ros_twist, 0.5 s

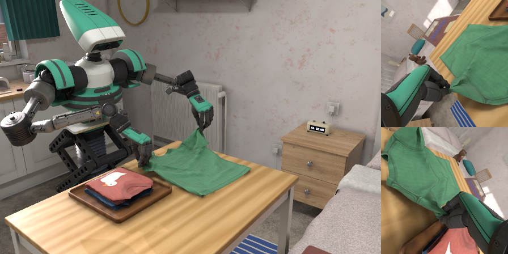R 558 -167 62, 10 -13 -99, 82 58 0, 0, tips 15 40 125, 22 54 126, 3 49 126, -13 47 121, -28 50 110. L 581 156 110, 3 10 -99, -97 23 0, 0, tips 14 -43 124, 22 -53 126, 4 -45 124, -13 -46 121, -27 -49 109. Base. Camera 1447 -928 604, -61 72 -33, 76 65 -2

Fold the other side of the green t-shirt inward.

right_twist: {linear: {x: -0.002, y: -0.001, z: 0.000}, angular: {x: 0.01, y: 0.01, z: 0.06}}
right_gripper: {position: 0.000}
right_thumb: {thumb_x: 0.000, thumb_y: 0.000, thumb_z: 0.000}
right_index: {index_x: 0.000, index_y: 0.000, index_z: 0.000}
right_middle: {middle_x: 0.000, middle_y: 0.000, middle_z: 0.000}
right_ring: {ring_x: 0.000, ring_y: 0.000, ring_z: 0.000}
right_little: {little_x: 0.000, little_y: 0.000, little_z: 0.000}
left_twist: {linear: {x: -0.010, y: -0.094, z: 0.012}, angular: {x: 0.09, y: -0.02, z: -0.19}}
left_gripper: {position: 0.000}
left_thumb: {thumb_x: 0.000, thumb_y: 0.000, thumb_z: 0.000}
left_index: {index_x: 0.000, index_y: 0.000, index_z: 0.000}
left_middle: {middle_x: 0.000, middle_y: 0.000, middle_z: 0.000}
left_ring: {ring_x: 0.000, ring_y: 0.000, ring_z: 0.000}
left_little: {little_x: 0.000, little_y: 0.000, little_z: 0.000}
cmd_vel: {linear: {x: 0.000, y: 0.000}, angular: {z: 0.000}}
